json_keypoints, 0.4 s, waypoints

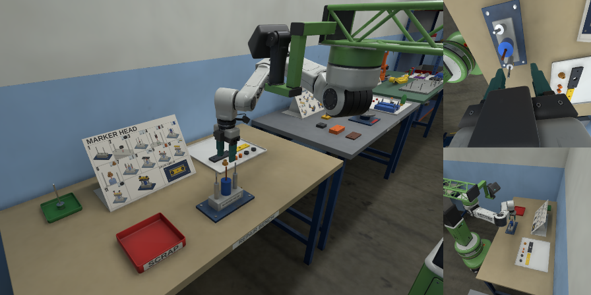R 629 232 1002, 0 0 -100, 99 12 0, 54. Base. Camera -75 765 1484, 72 -52 -45, -59 -81 0
{"arm": {"points": [628.6, 231.8, 1122.4, 592.2, 227.2, 1002.3, 665.8, 235.8, 1002.6]}, "base": [0.0, 0.0, 0.000]}

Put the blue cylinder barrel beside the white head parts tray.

{"arm": {"points": [600.3, 252.6, 1092.7, 563.4, 248.2, 972.7, 637.0, 256.8, 972.6]}, "base": [-0.1, 0.0, 0.000]}
